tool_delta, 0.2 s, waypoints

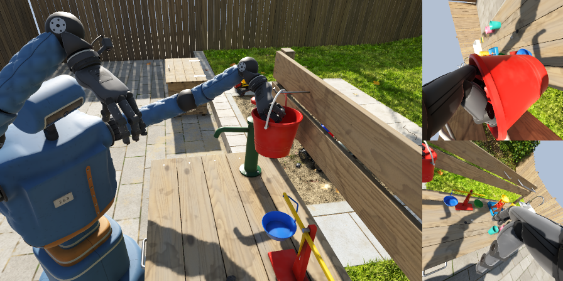R -205 301 536, 0 100 0, 81 0 -59, 96, tips 17 -13 122, 29 106 123, 6 107 125, -18 107 121. L 239 424 778, 79 59 -18, 30 -11 95, 24, tips 17 -18 107, 26 -74 109, 6 -44 75, -13 -40 66. Camera 1568, 0 54 84, 100 0 0

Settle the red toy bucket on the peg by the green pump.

R500500500 L492504486507492508501t500500500i500500500m500500500r500500500
